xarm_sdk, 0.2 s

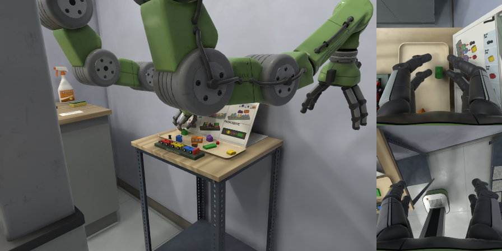R 592 -288 205, 14 9 -99, -19 -97 -12, 126, tips 18 -74 147, 18 74 147, -18 74 147, -18 -74 147. L 626 362 49, 2 53 -85, 100 -4 0, 30, tips 18 23 147, 18 -23 147, -18 -23 146, -18 23 146. Base. Camera -179 -492 389, 67 68 -28, 70 -71 -4
right.set_servo_cartesian([591.7, -288.3, 204.8, -173.3, -6.6, -11.9])
right.set_gripper_position(850)
right.move_thumb(18.4, -73.8, 146.7)
right.move_index(18.4, 73.6, 146.7)
right.move_middle(-18.4, 73.6, 146.7)
right.move_ring(-18.4, -73.6, 146.7)
left.set_servo_cartesian([625.5, 362.1, 49.0, -179.9, -32.0, 87.4])
left.set_gripper_position(200)
left.move_thumb(18.4, 22.9, 146.5)
left.move_index(18.4, -22.8, 146.6)
left.move_middle(-18.4, -23.0, 146.4)
left.move_ring(-18.4, 22.9, 146.4)
base.move(0.0, 0.0, 0.0)

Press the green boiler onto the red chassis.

right.set_servo_cartesian([591.8, -288.3, 204.8, -173.3, -6.6, -11.9])
left.set_servo_cartesian([625.6, 362.3, 41.0, -179.9, -32.0, 87.4])
left.set_gripper_position(199)
left.move_thumb(18.4, 22.6, 146.1)
left.move_index(18.4, -23.0, 146.7)
left.move_middle(-18.4, -23.3, 146.5)
left.move_ring(-18.4, 22.0, 146.2)
base.move(-0.1, 0.1, 0.0)
